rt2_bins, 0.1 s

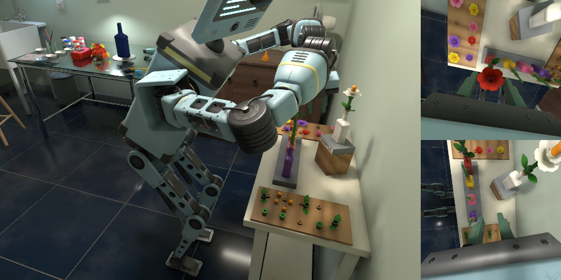R 505 -100 1073, 17 28 -94, 97 14 22, 29. L 453 118 1040, 0 0 -100, -1 -100 0, 56. Base. Camera 429 -973 1479, -25 80 -55, 95 31 1

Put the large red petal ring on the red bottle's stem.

0 129 123 126 131 135 114 188 128 128 128 128 128 128 135 128 128 128
